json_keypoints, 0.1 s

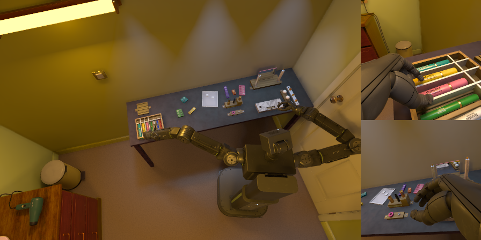R 450 -138 267, 0 82 -58, 100 0 0, 14, tips 13 26 104, 20 52 105, 5 52 106, -9 33 56, -18 33 50. L 327 835 51, 56 18 -81, 29 -96 0, 18, tips 13 -18 105, 13 -60 105, 5 -36 61, -8 -34 53, -18 -33 49. Base. Camera -332 388 1586, 45 11 -89, 7 -99 -8
{"right": {"points": [449.9, -236.4, 336.3, 433.5, -138.4, 267.0, 467.0, -138.5, 267.0], "thumb": [12.9, 26.2, 104.4], "index": [19.9, 52.2, 105.2], "middle": [5.3, 52.4, 105.8], "ring": [-8.5, 33.4, 55.5], "little": [-18.3, 33.3, 49.8]}, "left": {"points": [259.6, 813.5, 147.9, 332.8, 816.6, 51.0, 321.8, 852.5, 51.2], "thumb": [12.8, -18.0, 104.6], "index": [12.9, -60.4, 105.4], "middle": [5.1, -36.0, 60.9], "ring": [-8.4, -34.4, 52.7], "little": [-17.7, -33.0, 49.0]}, "base": [0.0, 0.0, 0.000]}

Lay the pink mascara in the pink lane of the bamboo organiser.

{"right": {"points": [449.9, -236.7, 336.2, 433.3, -138.7, 266.9, 467.2, -138.8, 267.0], "thumb": [12.9, 26.3, 104.4], "index": [19.8, 52.5, 105.3], "ring": [-8.5, 33.3, 55.5], "little": [-18.1, 33.3, 49.9]}, "left": {"points": [253.6, 790.6, 173.3, 330.0, 794.2, 78.9, 319.3, 830.1, 79.1], "thumb": [12.8, -17.4, 104.6], "index": [12.8, -60.0, 105.4], "middle": [5.0, -36.2, 61.6], "ring": [-8.4, -34.4, 54.7], "little": [-17.8, -33.0, 49.8]}, "base": [0.0, -0.1, 0.000]}
